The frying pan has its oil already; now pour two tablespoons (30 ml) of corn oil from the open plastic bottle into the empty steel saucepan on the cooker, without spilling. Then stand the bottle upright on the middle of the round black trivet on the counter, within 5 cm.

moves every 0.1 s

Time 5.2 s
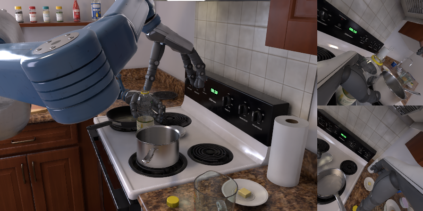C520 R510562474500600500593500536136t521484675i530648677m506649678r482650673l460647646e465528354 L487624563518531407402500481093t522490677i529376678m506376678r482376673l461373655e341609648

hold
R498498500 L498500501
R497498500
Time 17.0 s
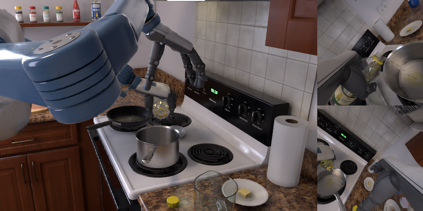C520 R510562474500600500593500536136t521484675i530648677m506649678r482650673l460647646e465527354 L506621547526594520404526504014t522460674i529421675m507429676r482414672l461397655e405592632

hold
hold
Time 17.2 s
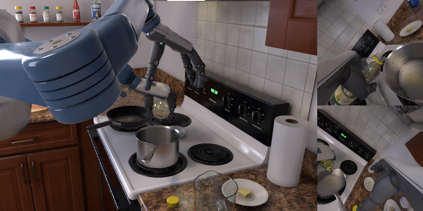C520 R510562474500600500593500536136t521484675i530648677m506649678r482650673l460647646e465527354 L506621547526594520404526504014t522460674i529421675m507429676r482414672l461397655e405592632

hold
hold
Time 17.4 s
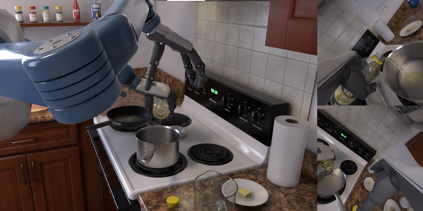C520 R510562474500600500593500536136t521484675i530648677m506649678r482650673l460647646e465527354 L506621546526594520404526504014t522460674i529421675m507429676r482414672l461397655e405592632

hold
hold
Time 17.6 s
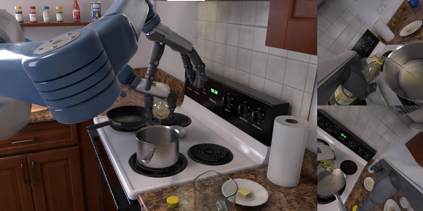C520 R510562474500600500593500536136t521484675i530648677m506649678r482650673l460647646e465527354 L506621546526594520404526504014t522460674i529421675m507429676r482414672l461397655e405592632

hold
hold
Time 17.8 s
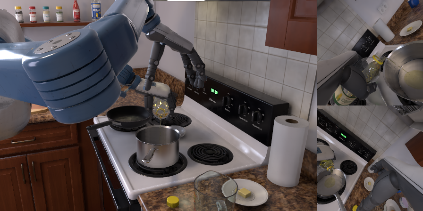C520 R510562474500600500593500536136t521484675i530648677m506649678r482650673l460647646e465527354 L506621546526594520404526504014t522460674i529421675m507429676r482414672l461397655e405592632

hold
hold
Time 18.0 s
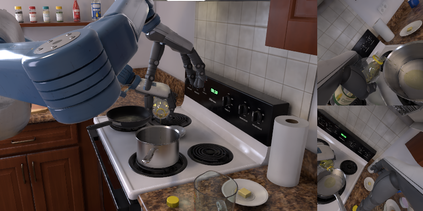C520 R510562474500600500593500536136t521484675i530648677m506649678r482650673l460647646e465527354 L506621546526594520404526504014t522460674i529421675m507429676r482414672l461397655e405592632

hold
hold
